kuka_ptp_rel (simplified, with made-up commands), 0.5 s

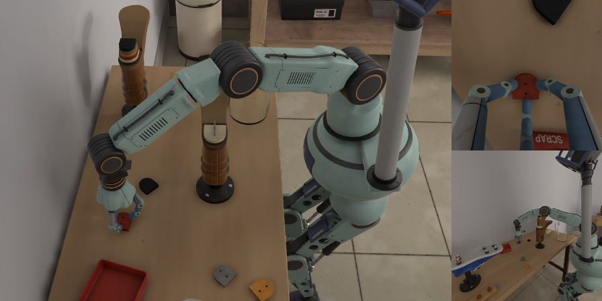R joints -26 57 54 -4 62 -113, 585 290 22, 0 0 -100, -76 64 0, 36, tips 0 -26 146, 22 13 146, -23 13 146. Torso joints 277. Base. Camera 315 1066 1144, 0 -67 -74, -100 -1 1

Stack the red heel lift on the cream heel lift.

PTP_REL {A1 -0.44, A2 -5.95, A3 2.81, A4 -0.28, A5 2.73, A6 10.44}
GRIP(21.6)
SET_thumb({thumb_x 0.0, thumb_y -1.4, thumb_z 0.6})
SET_index({index_x 2.0, index_y 1.0, index_z 1.0})
SET_middle({middle_x -1.0, middle_y 0.6, middle_z 0.4})
